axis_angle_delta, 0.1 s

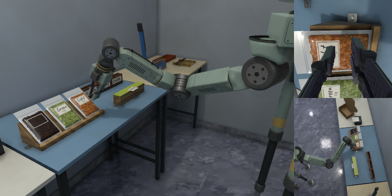R 901 -21 110, 48 -9 -87, -85 18 -49, 24. Base. Camera 377 769 484, 29 -87 -40, -95 -32 0

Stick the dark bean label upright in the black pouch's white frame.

position: -2.6 -3.9 0.2; rotation: -0.18 -0.98 0.00 5.0
base: 0.0 0.0 0.0
